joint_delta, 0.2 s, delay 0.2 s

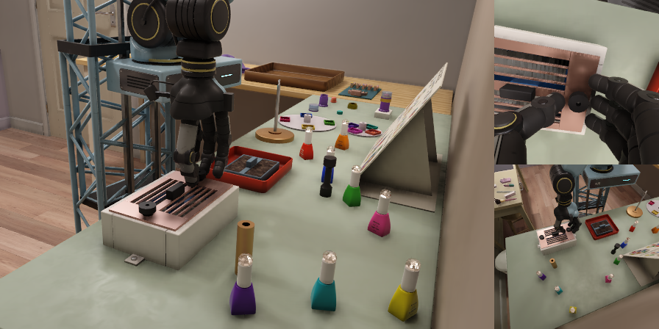R joints -5 36 -54 129 50 39 169, 439 -307 92, 1 2 -100, -27 96 1, 34, tips 0 -28 176, 30 23 177, 0 29 178, -30 24 177. Torso joints 483. Camera 921 -913 407, -49 79 -36, 84 54 6

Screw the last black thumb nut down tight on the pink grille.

R551459574499413461209499t500499500i500503501m500498500r500503501
